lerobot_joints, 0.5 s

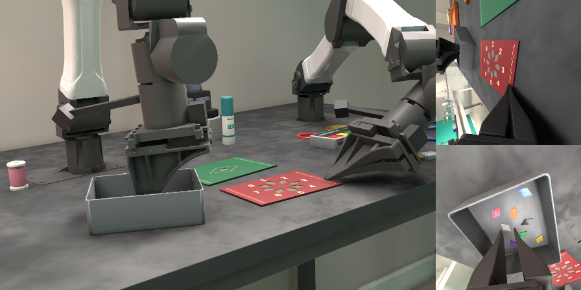R joints -9 14 109 54 86 -56, 361 -372 27, 5 6 -100, -74 67 1, 19. L joints 31 63 51 47 38 24, 432 -91 11, -23 -78 -58, 17 56 -81, 0. Camera 947 -734 236, -75 62 -21, 65 76 -5
{"right_j1.pos": -8.9, "right_j2.pos": 14.3, "right_j3.pos": 109.4, "right_j4.pos": 53.9, "right_j5.pos": 85.9, "right_j6.pos": -56.5, "right_grip.pos": 26, "left_j1.pos": 30.8, "left_j2.pos": 63.1, "left_j3.pos": 50.8, "left_j4.pos": 47.0, "left_j5.pos": 38.0, "left_j6.pos": 23.6, "left_grip.pos": 0}

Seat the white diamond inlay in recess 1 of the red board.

{"right_j1.pos": -8.9, "right_j2.pos": 14.4, "right_j3.pos": 110.5, "right_j4.pos": 52.4, "right_j5.pos": 85.4, "right_j6.pos": -60.0, "right_grip.pos": 26, "left_j1.pos": 30.8, "left_j2.pos": 63.1, "left_j3.pos": 50.9, "left_j4.pos": 46.8, "left_j5.pos": 37.9, "left_j6.pos": 23.6, "left_grip.pos": 0}
